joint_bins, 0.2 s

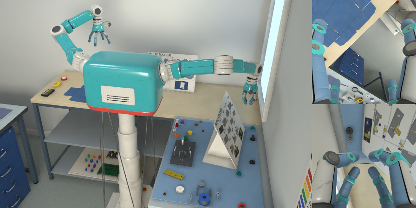R joints 79 136 -108 95 -70 70 106, 132 -717 279, -1 0 -100, 75 66 0, 24, tips 0 -19 123, 19 0 123, 0 19 123, -19 0 123. L joints 92 73 -55 99 -69 113 -37, 416 308 486, 0 0 -100, 0 -100 0, 126, tips 0 73 123, 73 0 123, 0 -73 123, -73 0 123. Torso joints 599. Base. Camera -1553 -524 1175, 85 18 -49, 21 -98 0

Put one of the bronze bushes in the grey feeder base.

129 125 123 127 128 123 118 49 128 128 128 128 128 128 128 128 128 128 128 128 128 128 128 127 128 128 128 255 128 128 128 128 128 128 128 128 128 128 128 128 128 128 128 128
